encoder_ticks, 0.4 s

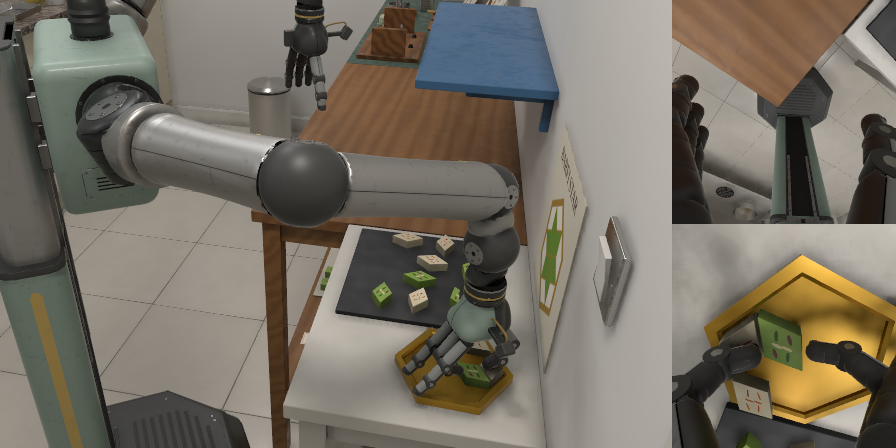R joints 113 65 -129 82 -73 11 -69, 516 -534 27, 1 -1 -100, -100 9 -1, 33, tips 0 -26 129, 23 101 131, 0 24 131, -23 99 132. L joints 141 23 -117 108 -72 42 -100, 473 107 272, 0 0 -100, 0 -100 0, 126, tips 0 76 145, 23 -74 147, 0 -74 147, -23 -74 147. Torso joints 687. Base. Camera 34 -1141 741, 32 79 -52, 93 -37 2
3338,2785,575,2980,1219,2173,1259,33,0,-26,129,23,101,131,0,24,131,-23,99,132,3649,2313,714,3274,1232,2528,911,126,0,76,145,23,-74,147,0,-74,147,-23,-74,147,687,0,0,2048

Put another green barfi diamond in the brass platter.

3362,2791,590,3020,1187,2166,1281,33,0,-27,129,23,103,129,0,24,131,-23,103,128,3649,2314,714,3275,1232,2527,911,126,0,76,145,23,-74,147,0,-74,147,-23,-74,147,687,0,0,2048
